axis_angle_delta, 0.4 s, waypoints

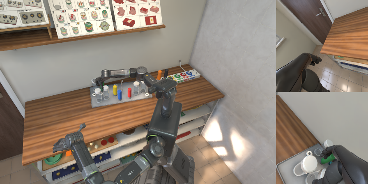R 664 -347 1006, -1 1 -100, 85 -52 -1, 70, tips 15 4 125, 24 89 126, 7 89 126, -10 40 66, -21 39 59. L 511 340 1108, 0 0 -100, -100 0 0, 96, tips 15 12 123, 21 -106 124, 4 -106 125, -13 -107 122, -28 -104 102. Base. Camera -9 707 2064, 20 -71 -68, -95 -31 4

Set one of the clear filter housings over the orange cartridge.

right position: 2.1 1.9 -0.4; rotation: -0.48 -0.64 0.60 0.3; gripper: 7.1; thumb: 0.0 0.0 0.0; index: 0.0 0.0 0.0; middle: 0.0 0.0 0.0; little: 0.0 0.0 0.0
left rotation: -0.41 -0.90 -0.15 0.1
base: 0.0 0.0 0.0
